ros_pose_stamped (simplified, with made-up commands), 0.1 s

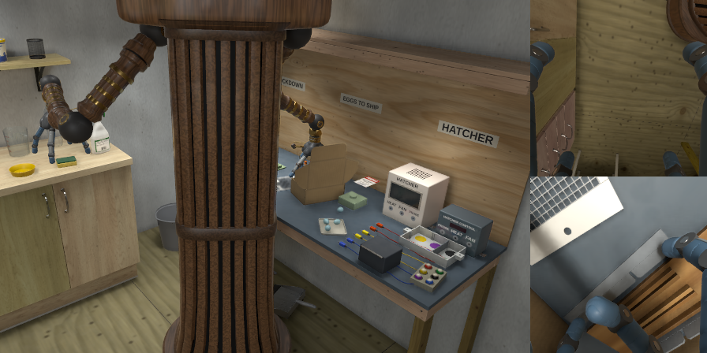R 583 -443 873, 0 0 -100, 55 -83 0, 105, tips 0 -150 153, 82 0 179, 0 -25 127, -82 0 179. L 263 715 1118, 0 0 -100, 0 -100 0, 195, tips 0 110 179, 110 0 179, 0 -110 179, -110 0 179. Base. Camera -1605 -21 1858, 91 -7 -42, -6 -100 3
right_pose: {position: {x: 0.5832, y: -0.4429, z: 0.8727}, orientation: {x: 0.957, y: 0.289, z: -0.001, w: 0.001}}
right_gripper: {position: 0.1050}
right_thumb: {thumb_x: 0.0000, thumb_y: -0.1497, thumb_z: 0.1534}
right_index: {index_x: 0.0815, index_y: 0.0002, index_z: 0.1791}
right_middle: {middle_x: 0.0000, middle_y: -0.0251, middle_z: 0.1268}
right_ring: {ring_x: -0.0820, ring_y: -0.0001, ring_z: 0.1792}
left_pose: {position: {x: 0.2633, y: 0.7155, z: 1.1184}, orientation: {x: 1.000, y: 0.000, z: -0.001, w: 0.001}}
left_gripper: {position: 0.1954}
left_thumb: {thumb_x: 0.0000, thumb_y: 0.1098, thumb_z: 0.1788}
left_index: {index_x: 0.1099, index_y: 0.0000, index_z: 0.1788}
left_middle: {middle_x: 0.0001, middle_y: -0.1099, middle_z: 0.1788}
left_ring: {ring_x: -0.1099, ring_y: 0.0000, ring_z: 0.1788}
base: {forward: 0.0000, left: 0.0000, turn_left: 0.000}

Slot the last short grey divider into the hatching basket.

right_pose: {position: {x: 0.5831, y: -0.4430, z: 0.8716}, orientation: {x: 0.957, y: 0.289, z: -0.001, w: 0.001}}
right_gripper: {position: 0.1057}
right_thumb: {thumb_x: 0.0000, thumb_y: -0.1505, thumb_z: 0.1527}
right_index: {index_x: 0.0820, index_y: 0.0002, index_z: 0.1791}
right_middle: {middle_x: 0.0000, middle_y: -0.0251, middle_z: 0.1254}
right_ring: {ring_x: -0.0816, ring_y: -0.0001, ring_z: 0.1794}
left_pose: {position: {x: 0.2633, y: 0.7156, z: 1.1183}, orientation: {x: 1.000, y: 0.000, z: -0.001, w: 0.001}}
